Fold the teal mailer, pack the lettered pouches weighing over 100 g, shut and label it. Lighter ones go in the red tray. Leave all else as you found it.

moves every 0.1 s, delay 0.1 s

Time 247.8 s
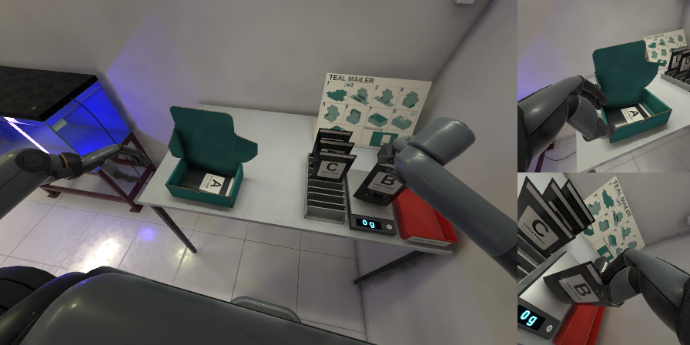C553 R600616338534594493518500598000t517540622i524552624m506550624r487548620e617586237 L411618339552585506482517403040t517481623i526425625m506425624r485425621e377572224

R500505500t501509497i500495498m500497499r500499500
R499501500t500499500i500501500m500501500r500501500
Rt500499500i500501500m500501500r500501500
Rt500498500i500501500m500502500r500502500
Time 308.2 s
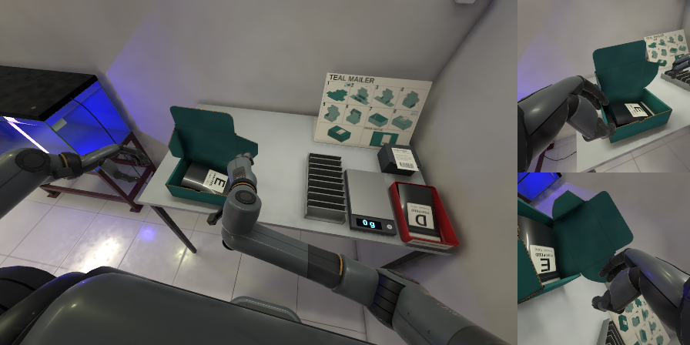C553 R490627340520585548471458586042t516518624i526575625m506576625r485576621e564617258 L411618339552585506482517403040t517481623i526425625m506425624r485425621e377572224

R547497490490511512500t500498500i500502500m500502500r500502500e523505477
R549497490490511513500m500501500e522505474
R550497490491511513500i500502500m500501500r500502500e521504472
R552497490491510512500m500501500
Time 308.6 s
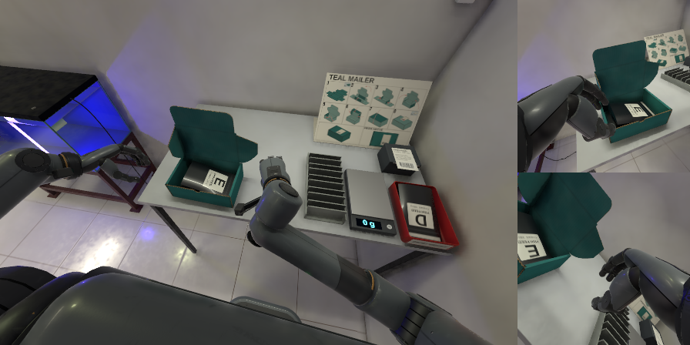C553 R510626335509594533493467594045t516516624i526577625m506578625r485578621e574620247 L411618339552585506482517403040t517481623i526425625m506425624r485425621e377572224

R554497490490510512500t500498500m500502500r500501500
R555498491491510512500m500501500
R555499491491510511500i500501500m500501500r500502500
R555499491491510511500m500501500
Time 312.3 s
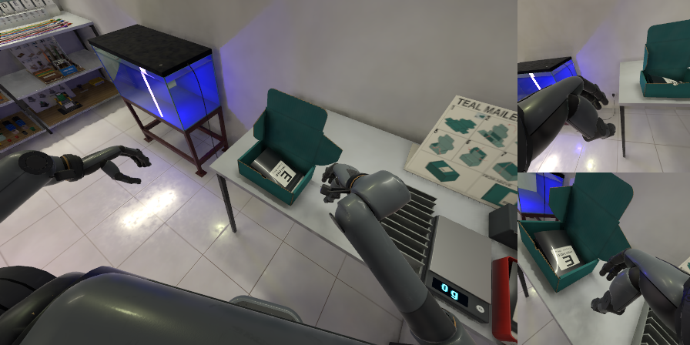C553 R549626327485598513522491597049t516514624i526579625m506580625r484580621e588619224 L411620339552585506483517403040t517481623i526425625m506425624r485425621e377573224

R500520500e500521500 L500519500e500521500
R500519500e500521501 L500518500e500520500
R500514500e500520503 L501513500e499518499
L501506500
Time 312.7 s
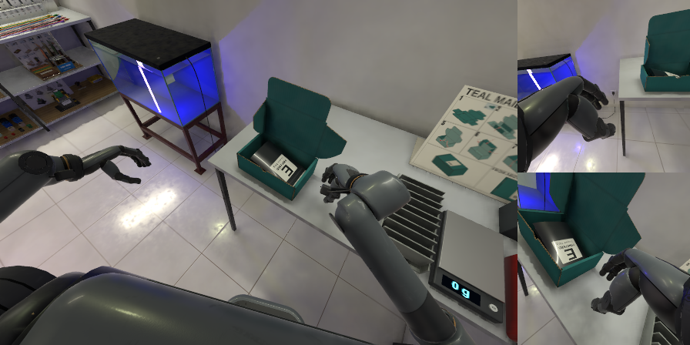C553 R549626327485598513522491597049t516514624i526579625m506580625r484580621e588620224 L411619339552585506483517403040t517481623i526425625m506425624r485425621e377574224

hold
hold
hold
hold
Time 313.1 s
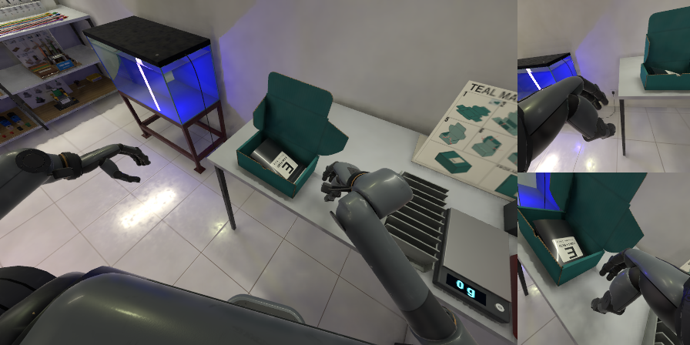C553 R549625327485598513522491597049t516514624i526579625m506580625r484580621e588619225 L411618339552585506483517403040t517481623i526425625m506425624r485425621e377573224

R502513502505502506500t501499500i500502500m500501500 L518500514501504502500
R503524504511503512500t501498500m500502500r500501500 L537499527501507504500
R506525507513504514500t500498500 L546496533501509506500e488484548
R509518510513504515500t500498500i500502500r500502500 L548495532502509506500e491479552
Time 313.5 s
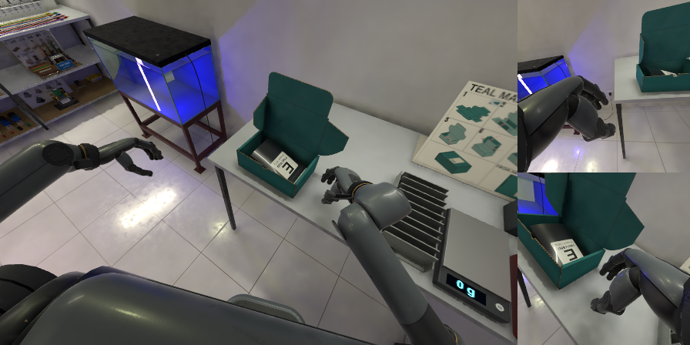C553 R550631329475594523526484595052t517513624i527581625m506581625r484581621e586619217 L422618346549587503475517405040t517481623i526425625m506425624r485425621e375571232

R512512512513504515500m500501500 L548494531502510506500e495477553
R513507514512505515500t500498500m500501500r500502500 L548493529502510505500e500476554
R514503515510506514500m500501500 L546492527503510505500
R515500516507506513500i500501500m500501500 L544491524503509506500e509493546
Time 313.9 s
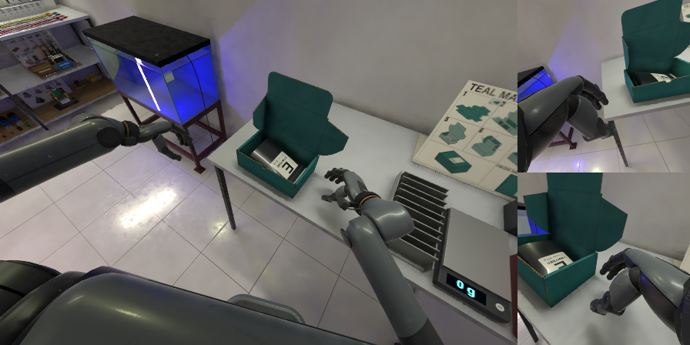C553 R554634334460583539535475590055t517511624i527582625m506582625r484583621e581620208 L439616357543590498462517409040t517481623i526425625m506425624r485425621e373561256

R521492519502507512500 L543490522502510506500e512513541
R528482521498508512500t500499500m500501500r500501500 L545489520502510506500
R533473523497508511500 L545488517502510506500
R537469523496508510500i500501500 L543486514502509505500
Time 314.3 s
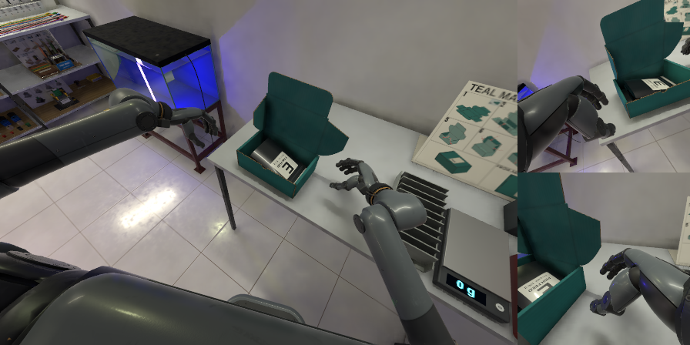C553 R564629344449572547550481584057t517510624i527583625m506583625r484584621e581621212 L460612367533594495446515417040t517481623i526425625m506425624r485425621e378564275

R538464522496508509500 L540479510501506504500
R536464520497507509500 L537471506
R524475513498505506500 L534462502500501501500
R510489505 L531457500500500501500
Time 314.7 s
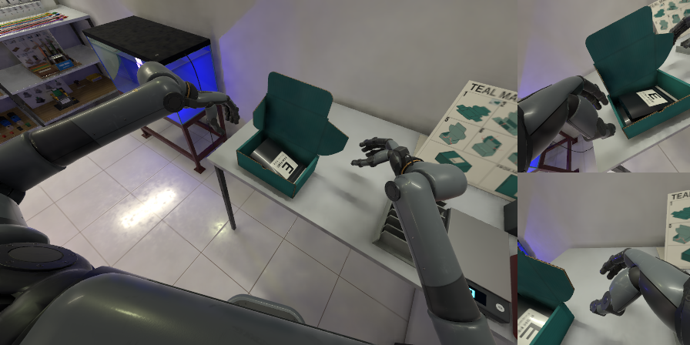C553 R579615353444567549561492579058t517510624i527584625m506584625r484584621e588618224 L476602371528596493439512422040t517481623i526425625m506425624r485425621e386570288

L530454499500500501500
L530453499499500501500
L531454501499500501500
L534457502499500501500
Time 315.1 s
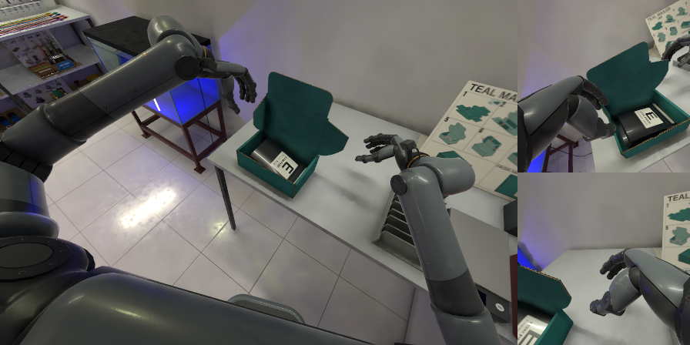C553 R580613353444567550562493578058t517510624i527584625m506584625r484584621e589618227 L489582371526596493439510422040t517481623i526425625m506425624r485425621e394567300

L538463506499500502500
L541471510498500502500t500499500i500501500m500501500r500501500
L545478515497500502500t500497500i500502500
L547485520497500503500t500499500i500501500r500501500
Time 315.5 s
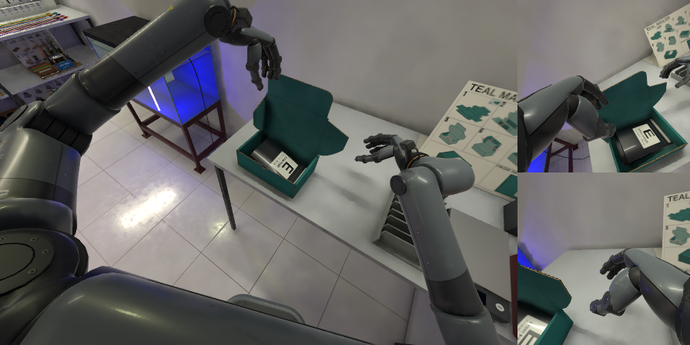C553 R580613353445567550562493578058t517510624i527584625m506584625r484584621e589618227 L503568374523597490439507421040t517481623i526425625m506425624r485425621e409562313

L546496524497500503500t500497500i500502500m500501500r500502500
L543508526497500503500t499500500i500501500
L528510519498500502500t500497500i500502500r500501500
L510505508t500501500i500499500m500501500
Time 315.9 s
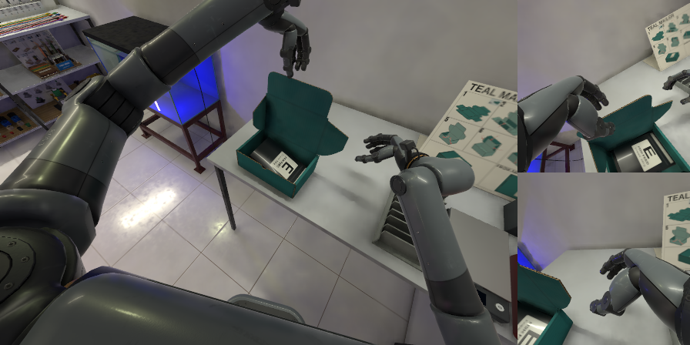C553 R580614353445567550562493578058t517510624i527584625m506584625r484584621e589618226 L524567384518597484438498422036t517479623i526428625m506426624r485427621e432556322

L499501502t500501500i500499500
hold
hold
hold
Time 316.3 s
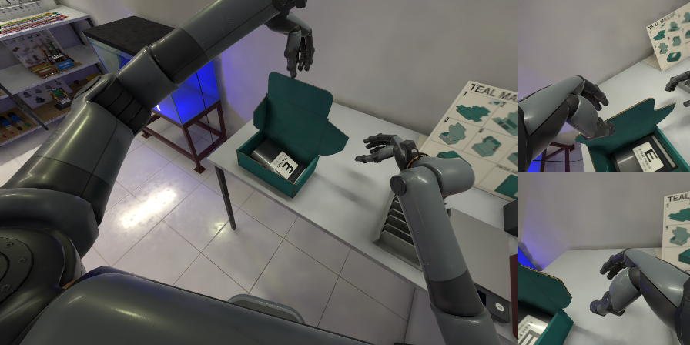C553 R580613353445567550562493578058t517510624i527584625m506584625r484584621e589618227 L525567385518597484438499421036t517480623i526427625m506427624r485427621e436556323

hold
R500501501 L501500501
hold
hold
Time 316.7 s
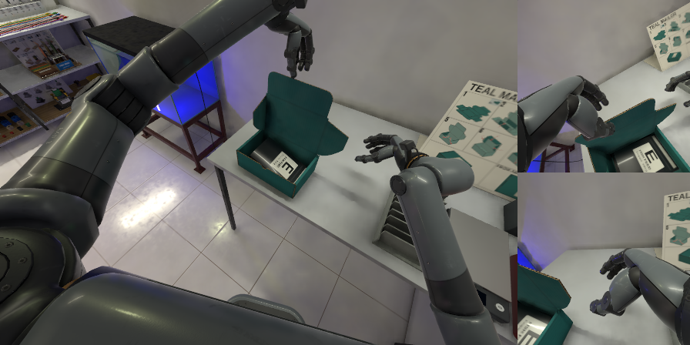C553 R580614354444567550562493578058t517510624i527584625m506584625r484584621e589618227 L525567385518597484438499421036t517480623i526427625m506427624r485427621e435556323

hold
L500511499t500496500i500504500m500504500r500505500
L499522499i500505500
L498527499t500496500m500505500r500505500e492509498
L499524499t500496500i500505500m500505500r500504500e493508498
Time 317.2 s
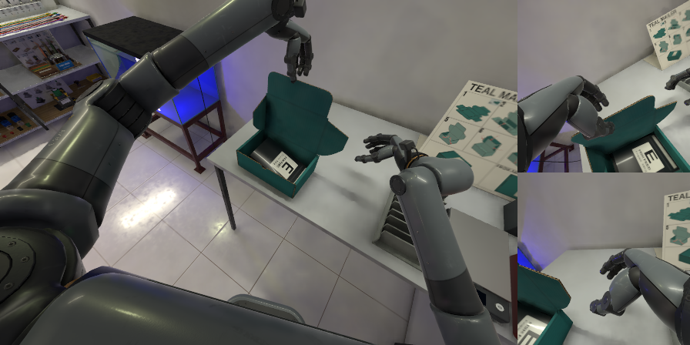C553 R580614354444567550562493578058t517510624i527584625m506584625r484584621e589618227 L525571385518597484438499421033t517478623i526429625m506429624r485429621e434558323

L499515499t500496500
Lt500499500i500501500m500499500
Lt501494499i500503499m500502500
Lt500499500i500502500r500502500
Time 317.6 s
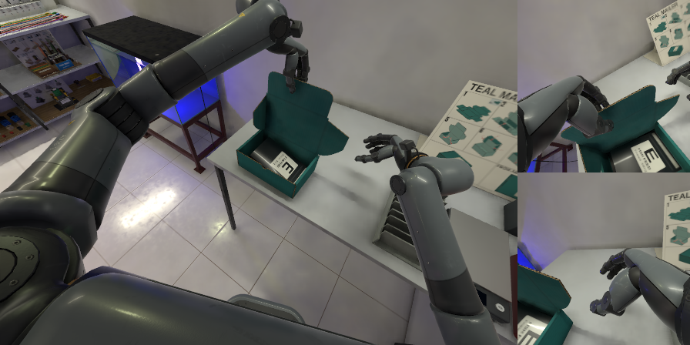C553 R580614354444567550562493578058t517510624i527584625m506584625r484584621e589618227 L525579385518597484438499421023t517473623i525434625m506434624r486434621e432561322

Lt500497500i500504500m500505500r500505500
Lt500498500m500505500r500505500
Lt500497500i500504500m500505500r500505500
Lt500497500i500504500m500505500r500505500
